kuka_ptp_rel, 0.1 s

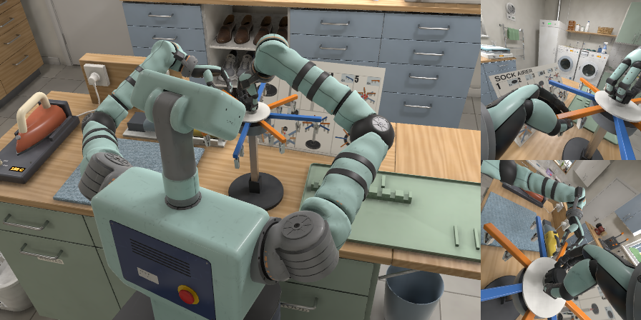R joints 99 30 -51 91 112 -94 51, 451 92 1209, 0 0 -100, 51 86 0, 33, tips 16 16 105, 20 60 105, 5 64 106. L joints 56 61 -21 84 145 -89 45, 517 211 1174, -39 -71 -59, -88 48 1, 10, tips 13 -27 104, 18 -50 106, 4 -49 106. Torso joints 282. Base. Camera -454 -434 1879, 65 41 -64, 48 -87 -7

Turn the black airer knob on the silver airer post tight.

R: PTP_REL {A1 -0.13, A2 -0.12, A3 0.23, A4 -0.34, A5 0.37, A6 -0.04, A7 -1.10}
R: GRIP(38.2)
R: SET_index({index_x 0.0, index_y 1.2, index_z 0.0})
L: GRIP(0.0)
L: SET_thumb({thumb_x 0.0, thumb_y -3.1, thumb_z -1.0})
L: SET_index({index_x 0.2, index_y 2.1, index_z -0.4})
